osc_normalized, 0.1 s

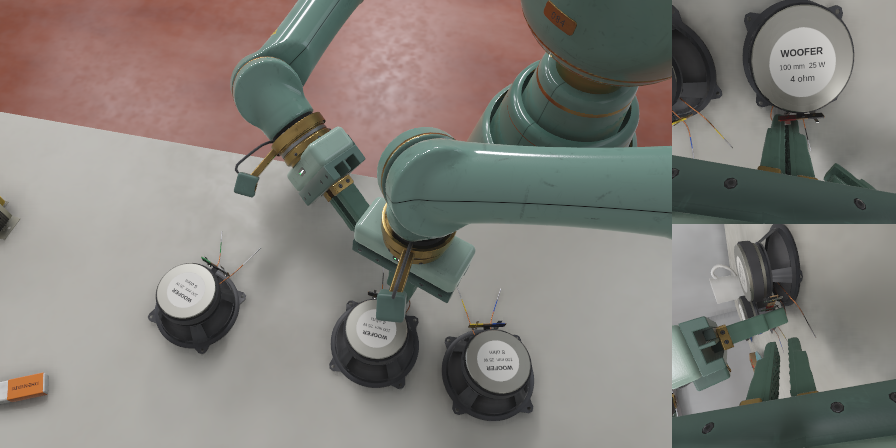R 573 144 49, -12 90 -41, 14 -40 -91, 11. L 579 213 28, 6 3 -100, 42 -91 0, 2. Camera 760 391 631, -24 -42 -87, -85 53 -3

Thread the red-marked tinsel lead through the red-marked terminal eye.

[0.000, 0.000, 0.000, 0.000, 0.000, 0.000, 0.80, 0.005, 0.000, -0.003, 0.015, 0.000, 0.019, 0.90]
